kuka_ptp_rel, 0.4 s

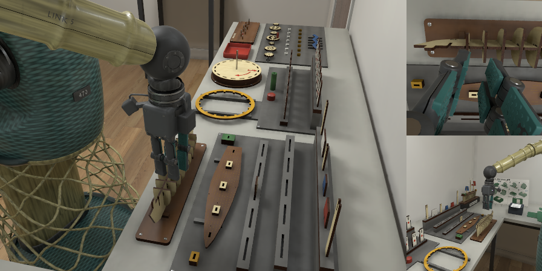R joints 144 35 41 122 -56 -62 56, 600 -147 126, 0 0 -100, -4 100 0, 22. Torso joints 486. Base. Camera 959 -615 591, -43 71 -56, 86 51 -1

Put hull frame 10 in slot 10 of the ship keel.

PTP_REL {A1 -0.60, A2 -10.03, A3 -1.85, A4 -8.23, A5 7.66, A6 3.31, A7 26.61}
